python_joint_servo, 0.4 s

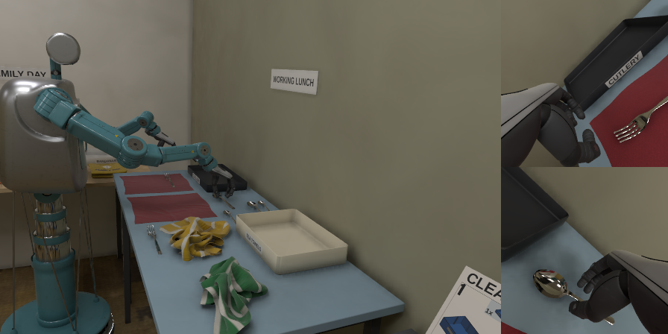R joints 61 23 -49 54 34 -56 27, 677 -250 32, 0 1 -100, 100 -3 0, 26, tips 15 27 125, 21 67 126, 4 67 125. L joints 38 27 -32 109 20 -90 37, 529 192 94, 0 0 -100, -100 0 0, 11, tips 17 -28 106, 18 -66 108, 7 -44 74. Torso joints 344. Base. Camera 160 -1744 551, 38 89 -24, 92 -38 5
right.servo_j([1.063, 0.394, -0.848, 0.947, 0.595, -0.972, 0.465])
right.gripper.move(0.026)
right.move_thumb(0.015, 0.027, 0.125)
right.move_index(0.021, 0.067, 0.126)
right.move_middle(0.004, 0.067, 0.125)
left.servo_j([0.666, 0.476, -0.562, 1.900, 0.351, -1.565, 0.642])
left.gripper.move(0.011)
left.move_thumb(0.017, -0.028, 0.106)
left.move_index(0.018, -0.066, 0.108)
left.move_middle(0.007, -0.044, 0.074)
torso.move(0.344)
base.move(0.000, 0.000, 0.000)

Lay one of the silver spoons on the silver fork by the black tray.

right.servo_j([1.066, 0.399, -0.846, 0.960, 0.597, -0.985, 0.466])
right.move_thumb(0.015, 0.026, 0.125)
right.move_index(0.022, 0.067, 0.126)
left.servo_j([0.641, 0.607, -0.449, 1.880, 0.486, -1.500, 0.543])
left.gripper.move(0.012)
left.move_index(0.018, -0.065, 0.108)
left.move_middle(0.007, -0.044, 0.073)
